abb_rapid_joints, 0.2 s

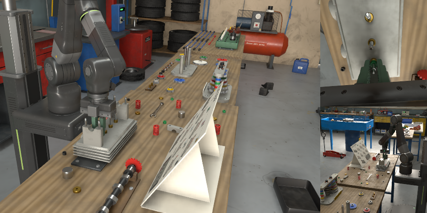R joints 29 29 108 -1 43 61, 358 -245 905, 0 -2 -100, 100 1 0, 14. Torso joints 445. Base. Camera 797 -1052 1400, -25 88 -40, 96 29 5
MoveAbsJ [29.2,29.4,107.5,-1.2,42.6,61.1], vmax, fine, tool0;
g_MoveTo 13.8;
Set_torso [445.2];
Set_base [0.0,0.0,0.0];

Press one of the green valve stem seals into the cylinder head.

MoveAbsJ [29.2,29.3,107.4,-1.0,43.0,61.0], vmax, fine, tool0;
g_MoveTo 25.8;
Set_base [0.0,0.1,0.0];
